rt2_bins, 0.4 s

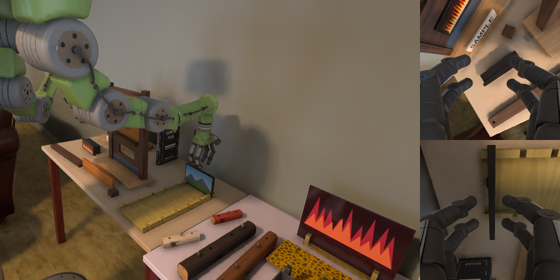R 650 -99 132, 3 0 -100, -100 -1 -3, 32, tips 18 -24 147, 18 24 147, -18 25 146, -18 -25 147. L 449 524 195, 53 -1 -85, -57 -75 -35, 51, tips 19 34 147, 18 -34 147, -18 -33 146, -18 34 147. Base. Camera -129 -805 627, 71 61 -35, 68 -73 11

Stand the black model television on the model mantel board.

0 127 129 117 127 128 128 207 128 133 127 128 122 126 128 123 127 128 134 126 128 128 128 128 128 128 151 128 128 128 128 128 128 128 128 128 128 128 128 128 128 128
